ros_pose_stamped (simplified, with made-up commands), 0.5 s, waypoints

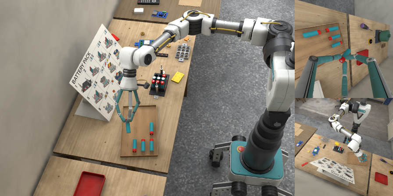R 679 179 943, 0 62 -79, 60 63 49, 14, tips 0 -15 199, 9 6 198, -10 9 199. Base. Camera 380 973 2176, 15 -60 -79, -98 -17 -6
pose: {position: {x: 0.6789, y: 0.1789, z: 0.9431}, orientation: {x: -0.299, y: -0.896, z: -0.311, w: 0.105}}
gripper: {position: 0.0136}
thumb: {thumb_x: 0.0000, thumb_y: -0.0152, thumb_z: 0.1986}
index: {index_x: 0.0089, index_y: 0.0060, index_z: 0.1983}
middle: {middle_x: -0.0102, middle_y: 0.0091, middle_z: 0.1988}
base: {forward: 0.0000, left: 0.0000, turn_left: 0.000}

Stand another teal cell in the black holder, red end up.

pose: {position: {x: 0.6450, y: 0.0549, z: 0.9699}, orientation: {x: 0.003, y: -0.957, z: -0.282, w: -0.072}}
gripper: {position: 0.0000}
thumb: {thumb_x: 0.0000, thumb_y: -0.0082, thumb_z: 0.1966}
index: {index_x: 0.0087, index_y: 0.0051, index_z: 0.1982}
middle: {middle_x: -0.0043, middle_y: -0.0018, middle_z: 0.1949}
base: {forward: -0.0003, left: 0.0001, turn_left: 0.000}
